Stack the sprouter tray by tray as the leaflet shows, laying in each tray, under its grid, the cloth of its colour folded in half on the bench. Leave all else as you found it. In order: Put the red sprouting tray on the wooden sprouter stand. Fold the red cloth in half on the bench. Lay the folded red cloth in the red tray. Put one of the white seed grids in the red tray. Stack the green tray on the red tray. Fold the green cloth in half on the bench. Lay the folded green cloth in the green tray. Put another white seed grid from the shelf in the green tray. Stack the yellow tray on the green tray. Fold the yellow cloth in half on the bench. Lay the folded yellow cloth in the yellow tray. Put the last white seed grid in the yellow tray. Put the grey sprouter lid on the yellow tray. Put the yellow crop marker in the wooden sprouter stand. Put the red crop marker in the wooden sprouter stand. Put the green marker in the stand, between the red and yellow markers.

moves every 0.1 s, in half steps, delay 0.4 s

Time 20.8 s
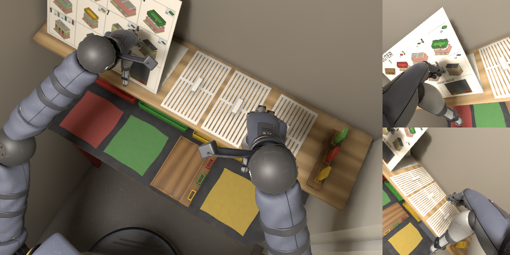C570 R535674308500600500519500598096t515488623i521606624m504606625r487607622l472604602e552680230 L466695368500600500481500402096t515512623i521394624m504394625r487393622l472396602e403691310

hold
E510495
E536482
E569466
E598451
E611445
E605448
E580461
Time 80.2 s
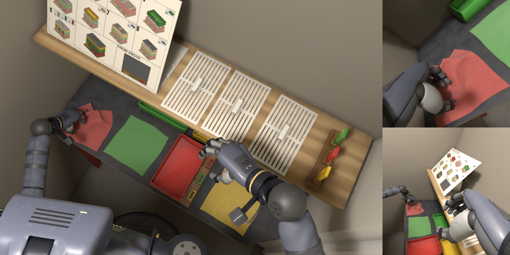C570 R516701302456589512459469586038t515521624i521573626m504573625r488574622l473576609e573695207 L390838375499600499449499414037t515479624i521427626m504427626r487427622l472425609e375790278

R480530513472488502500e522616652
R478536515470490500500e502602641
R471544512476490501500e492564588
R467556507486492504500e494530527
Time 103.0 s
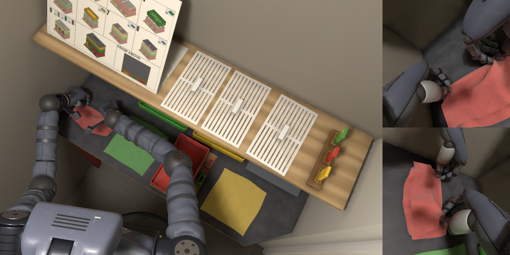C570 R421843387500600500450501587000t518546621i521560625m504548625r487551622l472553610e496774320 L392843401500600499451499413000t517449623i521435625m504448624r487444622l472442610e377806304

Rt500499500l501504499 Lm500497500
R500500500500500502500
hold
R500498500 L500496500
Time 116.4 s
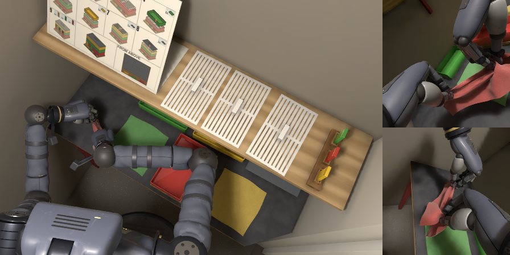C570 R425813346500600500459501591000t517543625i521556626m505551627r488547621l472549609e516769321 L413813373529595511412531464000t515463625i517451625m504452626r488453622l472451609e372810293

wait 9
R499498494500500500500 L508496499500502500500
R501494492 L514492496500506502500
R501496494500500500500 L512492496
R500498498
hold
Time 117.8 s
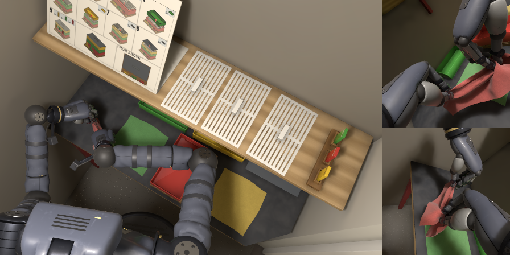C570 R425813346500600500460501591000t517543625i521556626m505551627r488547621l472549609e516769321 L413813373529595511412531464000t515463625i517451625m504452626r488453622l472451609e372810293

hold
hold
hold
hold
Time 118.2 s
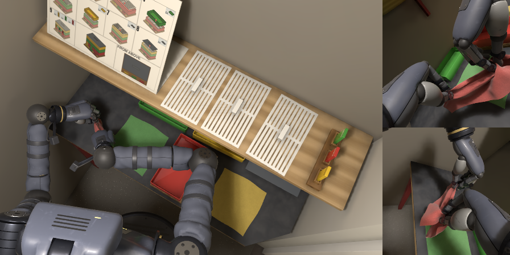C570 R425812345500600500460500592000t517543625i521556626m505551627r488547621l472549609e516769321 L415812372528595511411530467000t515463625i517451625m504452626r488453622l472451609e373810294

B500500494
B500500480
R502500500 B500500462
L504500501 B500500447
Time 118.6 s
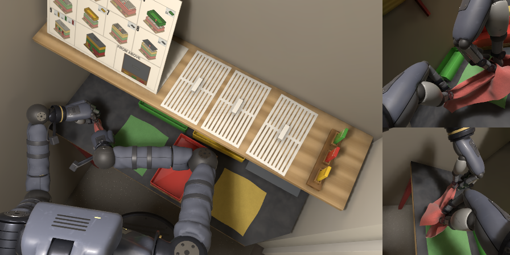C570 R425812345500600500460500592000t517543625i521556626m505551627r488547621l472549609e516769321 L415812373528595511411530467000t515463625i517451625m504452626r488453622l472451609e373810294

R506500499 B500500437
L504500501 B500500432
B500500432
B500500436
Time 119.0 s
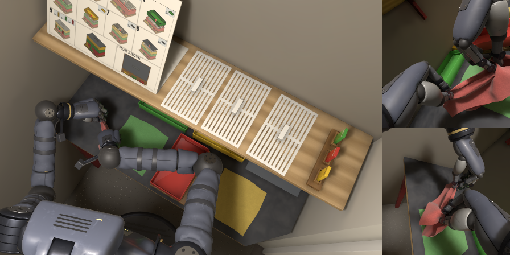C570 R433812346501600500467500594000t517543625i521556626m505551627r488547621l472549609e521769317 L425812374529595509409531473000t515463625i517451625m504452626r488453622l472451609e376810298

B500500445
B500500459
B500500475
R496500500 L496498500
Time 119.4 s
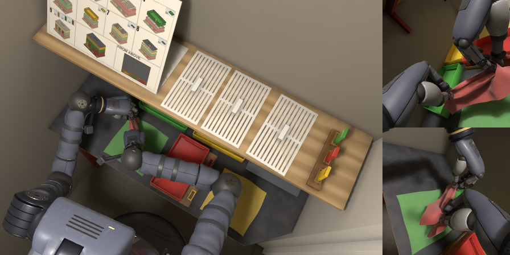C570 R455812346500600500486500599000t517543625i521556626m505551627r488547621l472549609e535769301 L453812376530595502405530492000t515463625i517451625m504452626r488453622l472451609e389810310

L494498501
hold
hold
hold
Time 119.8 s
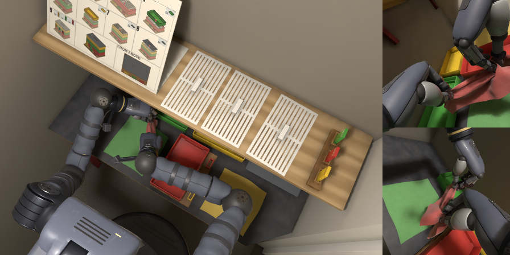C570 R467812344500600500497500600000t517543625i521556626m505551627r488547621l472549609e542769288 L468812374530595499405530503000t515463625i517451625m504452626r488453622l472451609e399810317

hold
hold
hold
R500496500 L500496500
